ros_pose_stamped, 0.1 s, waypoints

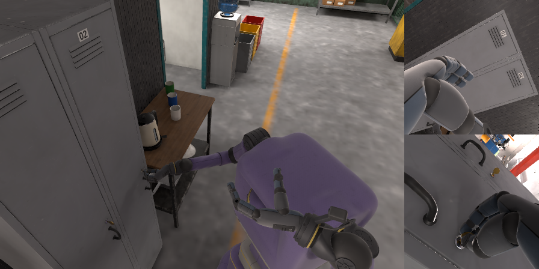R 506 -503 1009, 70 -71 -2, 71 70 0, 0, tips 17 34 105, 26 47 107, 7 47 107. L 372 111 1593, -15 -97 17, -95 19 26, 83, tips 17 11 104, 26 -92 107, 7 -92 107. Camera 618 353 2018, -33 -67 -67, -90 43 2
right_pose: {position: {x: 0.5061, y: -0.5029, z: 1.0089}, orientation: {x: 0.273, y: 0.658, z: -0.272, w: 0.647}}
right_gripper: {position: 0.0000}
right_thumb: {thumb_x: 0.0171, thumb_y: 0.0342, thumb_z: 0.1049}
right_index: {index_x: 0.0263, index_y: 0.0468, index_z: 0.1066}
right_middle: {middle_x: 0.0072, middle_y: 0.0468, middle_z: 0.1066}
left_pose: {position: {x: 0.3717, y: 0.1110, z: 1.5927}, orientation: {x: 0.481, y: -0.430, z: 0.418, w: 0.640}}
left_gripper: {position: 0.0826}
left_thumb: {thumb_x: 0.0167, thumb_y: 0.0108, thumb_z: 0.1042}
left_index: {index_x: 0.0263, index_y: -0.0918, index_z: 0.1066}
left_middle: {middle_x: 0.0072, middle_y: -0.0918, middle_z: 0.1066}

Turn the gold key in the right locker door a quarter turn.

right_pose: {position: {x: 0.4983, y: -0.4929, z: 1.0081}, orientation: {x: 0.292, y: 0.650, z: -0.291, w: 0.638}}
right_thumb: {thumb_x: 0.0201, thumb_y: 0.0575, thumb_z: 0.0932}
right_index: {index_x: 0.0263, index_y: 0.0282, index_z: 0.0958}
right_middle: {middle_x: 0.0072, middle_y: 0.0362, middle_z: 0.1017}
left_pose: {position: {x: 0.3717, y: 0.1105, z: 1.5927}, orientation: {x: 0.481, y: -0.430, z: 0.418, w: 0.640}}
